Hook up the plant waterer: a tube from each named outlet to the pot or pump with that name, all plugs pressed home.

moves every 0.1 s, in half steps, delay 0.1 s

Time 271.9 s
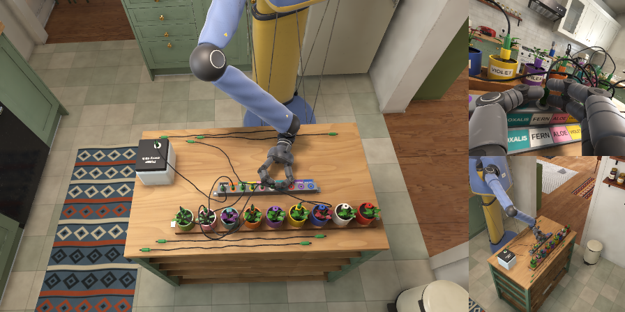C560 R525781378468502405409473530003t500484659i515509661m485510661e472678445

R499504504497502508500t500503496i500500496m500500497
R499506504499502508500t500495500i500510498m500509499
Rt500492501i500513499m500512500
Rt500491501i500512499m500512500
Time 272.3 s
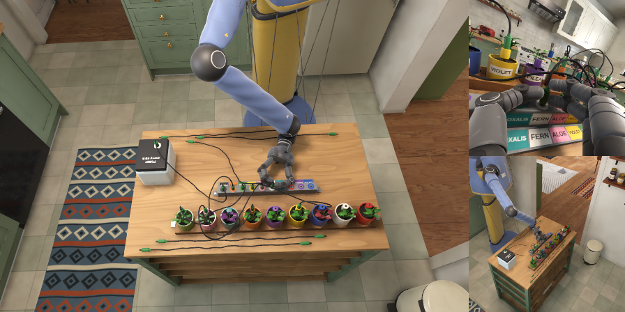C560 R524781378467501406409471531011t500483658i515516660m485516660e472680445

Rt500491501i500507500m500506500
Rt500491500i500502500m500502500
hold
hold
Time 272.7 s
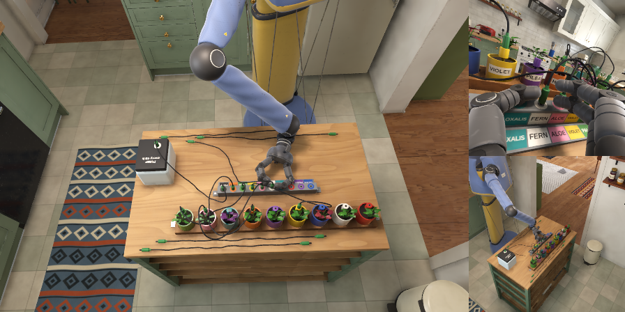C560 R524781378468502405409472530022t500478658i515523660m485522660e472679445

R504506503497502508500t500493501
hold
R506506503
Rt500494502
hold
Rt500494502
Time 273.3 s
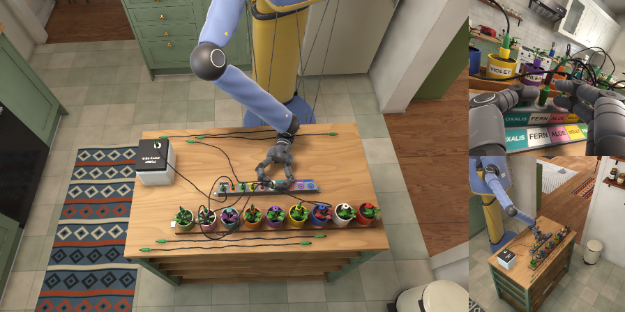C560 R524781378468502405409472530024t500476659i515522660m485522660e472678444

Rt500494502
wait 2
R506502501t500498501
R506500499t500504499i500497499m500497499
Rt500512494i500491496m500491496
R502500500t500519489i500485492m500484492
Rt500521487i500482491m500482491
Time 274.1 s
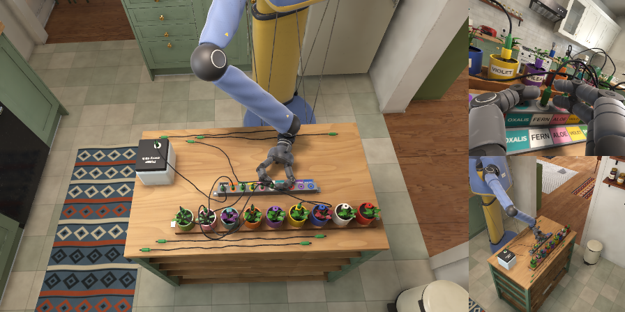C560 R525781378468502405409471530013t500482656i515518658m485517658e473679444

Rt500516491i500485493m500485493
Rt500517491
Rt500518490i500486493m500483492
Rt500519489i500485493m500483492
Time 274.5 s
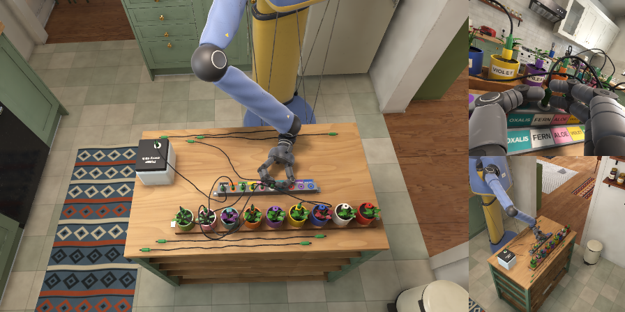C560 R526780378468501405409471531006t500485656i515512657m485515658e473680445

Rt500520487i500485492m500482491
Rt500521487i500485492m500481491
Rt500522486i500484491
R496506501
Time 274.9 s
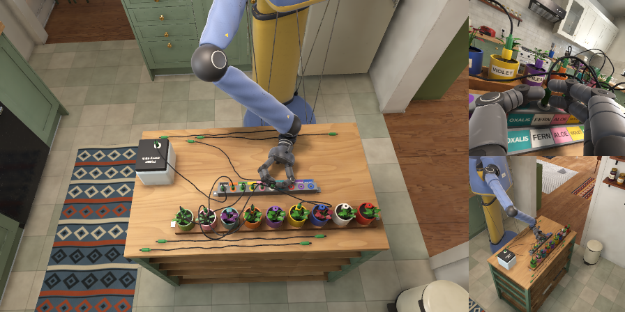C560 R525780378467501406410471531005t500485657i515511659m485514659e473680445

R494512501t500523485i500484490m500480490
R494522501t500523484i500483489
R494532501
R492536501t500523483i500482488m500478488
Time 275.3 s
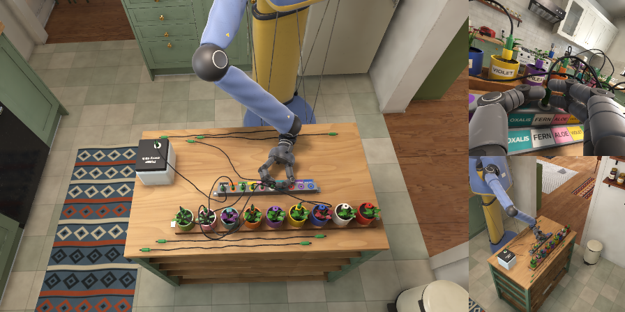C560 R526781378467500405409471531004t500487659i515511660m485515660e474680444

R492538501
hold
hold
R492528503
